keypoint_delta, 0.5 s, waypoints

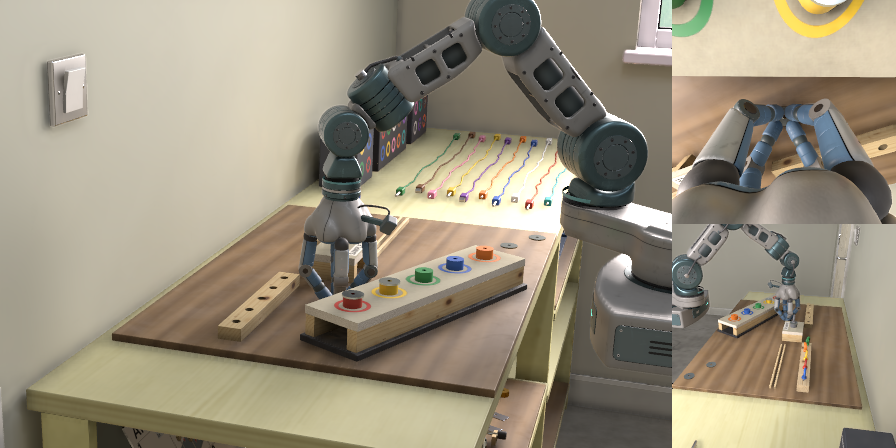R 19 583 1609, 0 100 0, -100 0 -5, 12, tips 0 -14 158, 15 0 158, 0 17 157, -16 0 158. Base. Camera 614, 1 28 96, 100 -3 0

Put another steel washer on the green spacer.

R524459495487500499511501500t500510495i485500492m500486493r515500492 B500500500
